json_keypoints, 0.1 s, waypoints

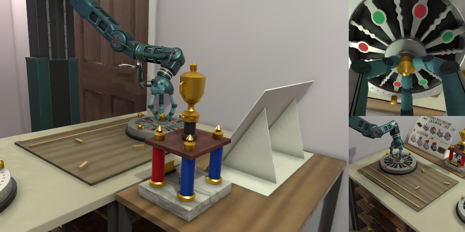R 584 44 82, 6 0 -100, 29 96 2, 27, tips 0 -22 152, 17 10 151, -20 12 152. Base. Camera 1260 -828 353, -56 79 -24, 81 59 5
{"arm": {"points": [576.8, 43.6, 201.4, 577.3, 21.8, 81.1, 590.9, 66.5, 82.1], "thumb": [0.0, -22.2, 151.7], "index": [17.3, 10.0, 151.0], "middle": [-19.9, 11.5, 152.1]}, "base": [0.0, 0.0, 0.000]}

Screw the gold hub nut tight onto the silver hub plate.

{"arm": {"points": [568.1, 40.4, 201.4, 573.1, 30.8, 80.8, 595.6, 53.2, 84.2], "thumb": [0.0, -14.3, 148.8], "index": [9.4, 5.5, 147.6], "middle": [-8.4, 4.5, 146.8]}, "base": [-0.4, 0.0, 0.000]}
